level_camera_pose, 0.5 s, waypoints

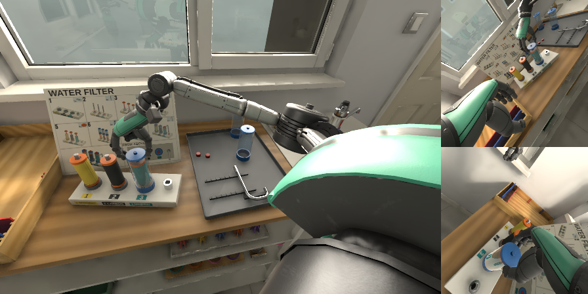R -223 367 398, 0 100 1, -98 1 -19, 48, tips 18 15 124, 22 80 126, 5 77 125, -10 41 57, -21 41 52. L -438 281 129, 1 100 0, -16 0 -99, 50, tips 15 -14 124, 21 -79 125, 4 -79 125, -12 -80 122, -27 -82 109. Base. Head -45 37. Camera 542, 3 64 77, 100 -5 0
R444592349500600501402501481048t500500500i500500500m500500500r500500500l500500500 L390570282501600500484500401050t500500500i500500500m500500500r500500500l500500500 B500500500 E500500

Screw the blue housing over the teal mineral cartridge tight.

R444592349501600501400501503033t501518497i500489499m501493498r499501499l500501499 Lm500499500l500499500
